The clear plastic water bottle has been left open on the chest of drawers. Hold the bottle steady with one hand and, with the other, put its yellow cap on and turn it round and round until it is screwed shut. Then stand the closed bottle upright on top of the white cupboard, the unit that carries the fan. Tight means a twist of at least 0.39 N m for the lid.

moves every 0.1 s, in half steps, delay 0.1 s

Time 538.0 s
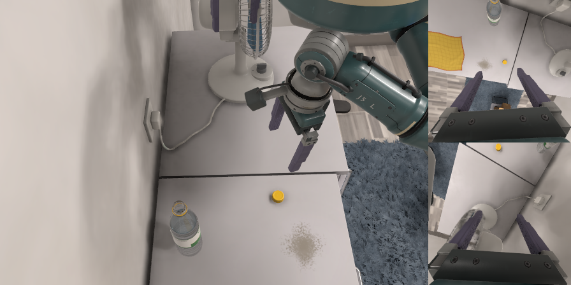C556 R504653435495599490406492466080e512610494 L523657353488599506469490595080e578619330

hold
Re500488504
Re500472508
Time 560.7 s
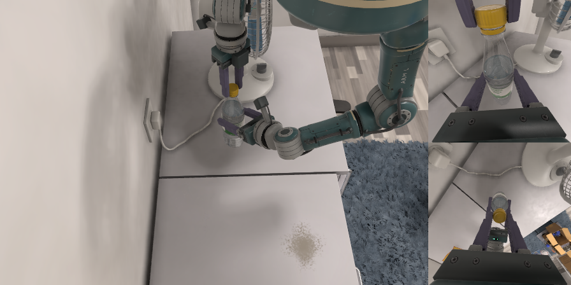C556 R502686416501600500578500563031e518625470 L499713419446544572580500560056e583665383

hold
hold
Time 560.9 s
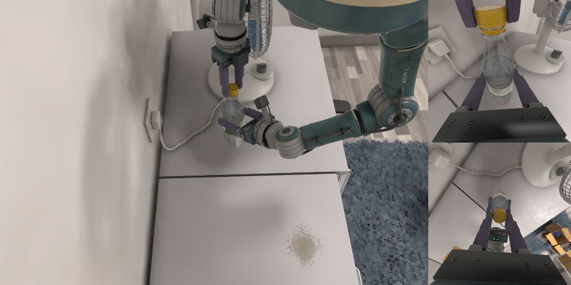C556 R502686416501600500578500563031e518625470 L499713419445544571579500561056e583665384

R500502500500508500528
hold
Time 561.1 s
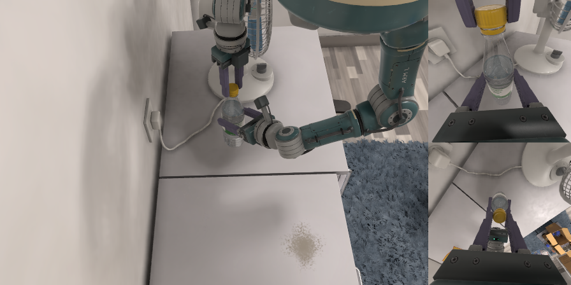C556 R502686416501600500578500563030e518625470 L499713419445544571579500561056e583665384

hold
hold
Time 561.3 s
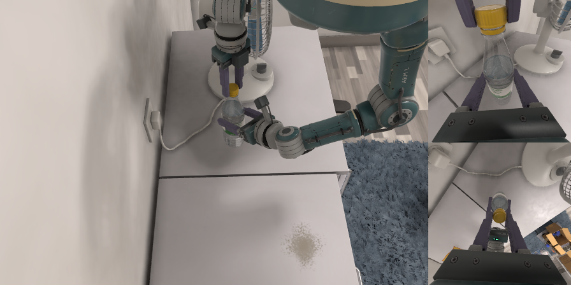C556 R502686417500600500578500562037e518625470 L499713419444544570578500562056e583665384

R500500500
hold
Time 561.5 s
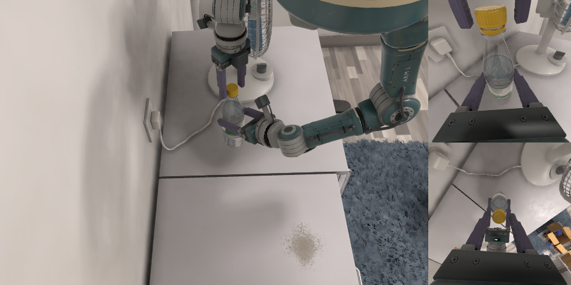C556 R502687417501600500579500561055e518625470 L499713419443544569577500564056e584665385

L500498500500502502500
L500498500500504500500
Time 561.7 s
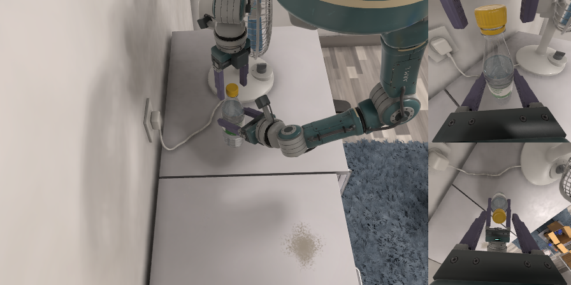C556 R502686417501600500580500560059e518625470 L499713419443544569577500563056e584665385

R500486500500498500500
R500458500500490500500 L498498500500502500500
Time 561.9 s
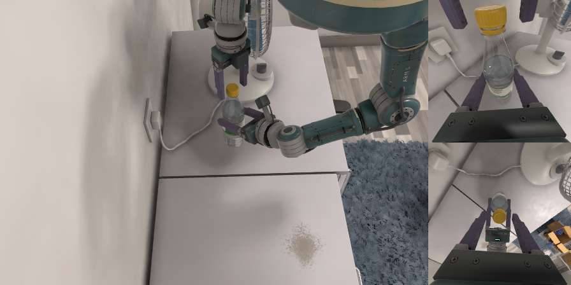C556 R502686417501600500580500560059e518625470 L499713419444544570578500563056e584665384

R498436500500480502500
R498428500500470502500
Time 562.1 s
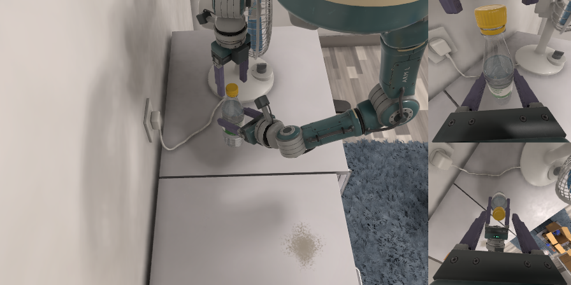C556 R502681417500600500577500564059e517624470 L499713419444544570578500562056e583665384

R500430500502464500500 L496500498
R500436500502464500500 L486502497
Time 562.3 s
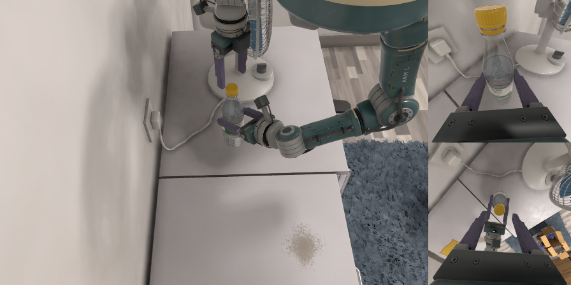C556 R502672417500600500567500574059e516618470 L499713419444544570578500562056e583665384

R500454498500472500500e494462498 L482506497
R500478500500486500500e496476500 L488512497
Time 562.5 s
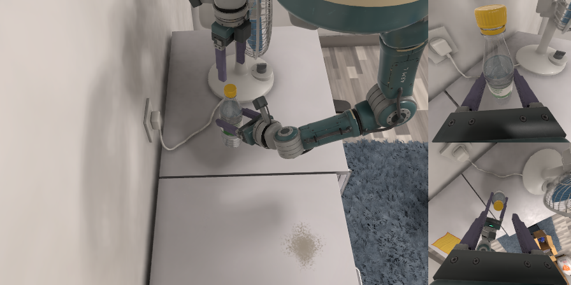C556 R502668417500600500560500580059e515616470 L497713419444544570578500562056e582666384

Re500494502 L496516500
L500516498
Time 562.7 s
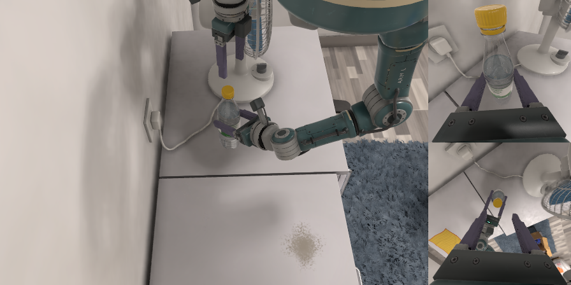C556 R502666417500600500557500582059e515613470 L496715419444544570578500562056e580666384

R500500500 L498510500
L500506498
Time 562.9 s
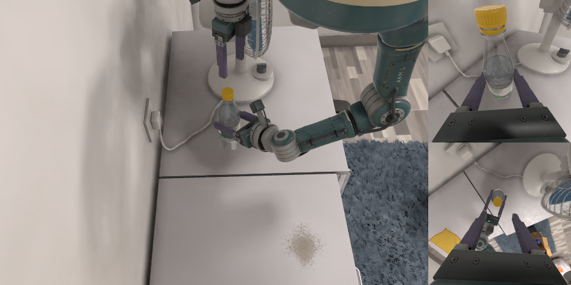C556 R502666417500600500557500582059e515613470 L496716419444543570578500562056e579666384

R500500500 L500504500
hold
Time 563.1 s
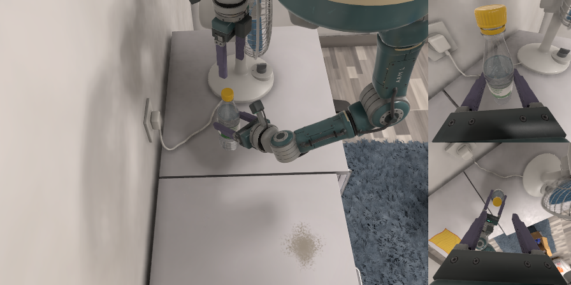C556 R502666417500600500557500582059e515613470 L496716419444543571578500562056e579666384

hold
L500506500500500500524
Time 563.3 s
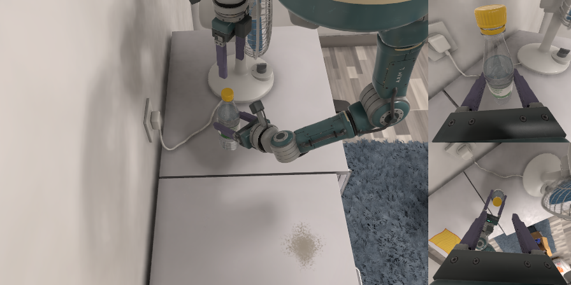C556 R502666417500600500558500582059e515613470 L496716419444543571578500562056e579666384

hold
hold
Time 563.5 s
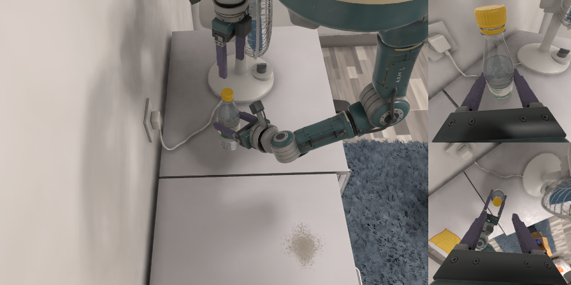C556 R502666416500600500558500582059e515613470 L496716419444543571578500562056e579666384

hold
hold
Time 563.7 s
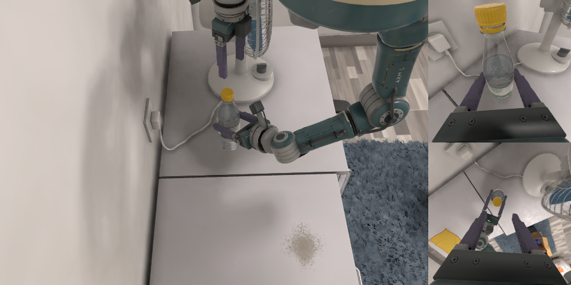C556 R502667417500600500558500582059e515614470 L496717419444543571578500562064e579666384

hold
hold
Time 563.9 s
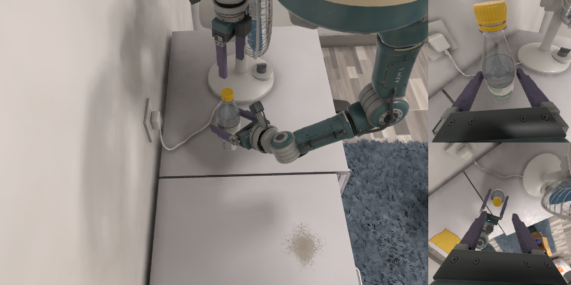C556 R502666417500600500558500582059e515614470 L496717419444543571578500562080e578666384

hold
L508494492
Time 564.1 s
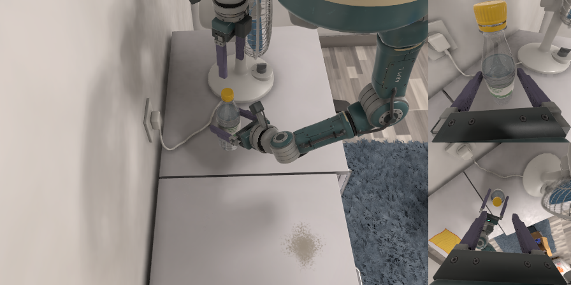C556 R502666417500600500558500582059e515613470 L496717419444543571578500562080e578666384

L521484477
L534474458
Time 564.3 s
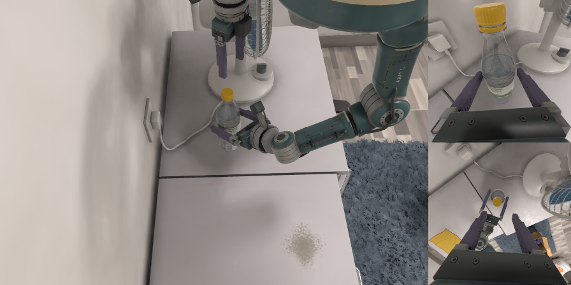C556 R502666417500600500558500582059e515613470 L498716417444543571578500562080e580665383

L545466442
L549462438
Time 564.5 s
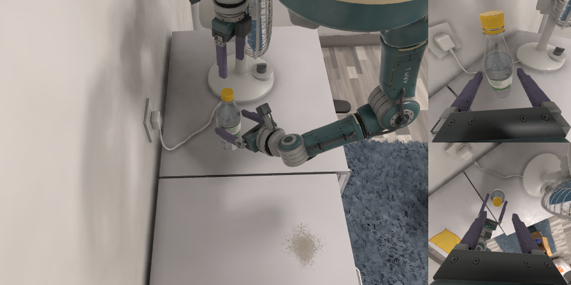C556 R502666417500600500558500582059e515613470 L501713413444544570578500562080e583665382

L551462438
L545466446
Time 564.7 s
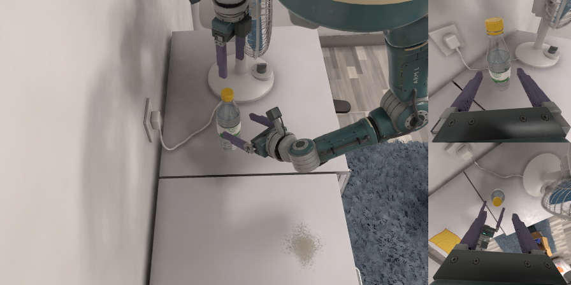C556 R502666417500600500558500582059e515613470 L507709405444544570578500562080e590662377

L536472454
L523480471
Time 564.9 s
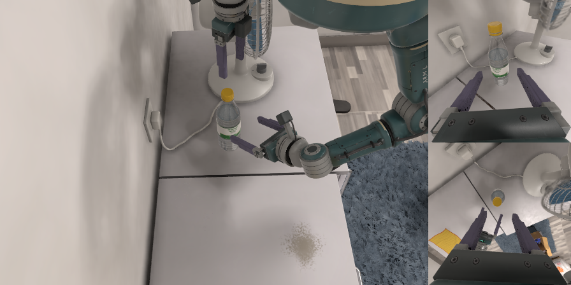C556 R502666417500600500558500582059e515613470 L510706402444544570578500562080e592661376

L513490487
hold
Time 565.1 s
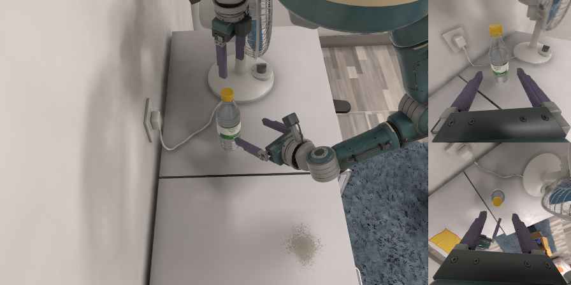C556 R502666417500600500558500582059e515614470 L512705399444544570578500562080e595659374

L500500500
hold
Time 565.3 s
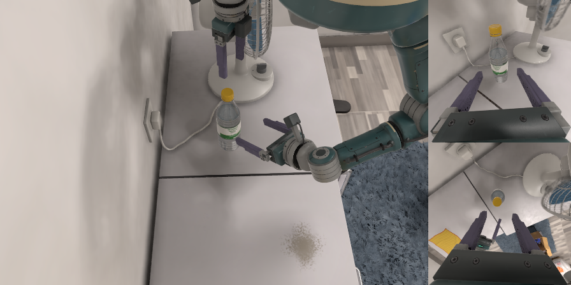C556 R502666417500600500558500582059e515613470 L513704399444543571578500562080e595659374

hold
hold
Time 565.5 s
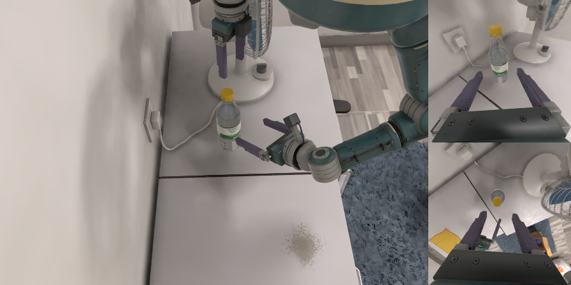C556 R502666417500600500558500582059e515613470 L512704399444543571578500562080e595659374

hold
hold
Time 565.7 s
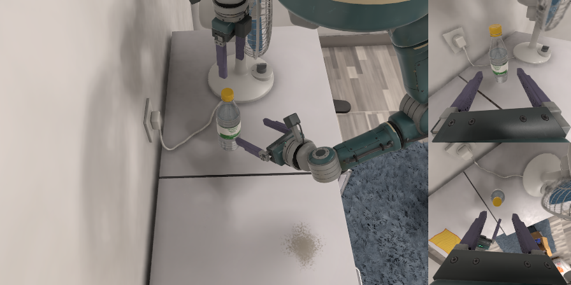C556 R502666417500600500558500582059e515613470 L512704399444543571578500562080e595659374

hold
hold
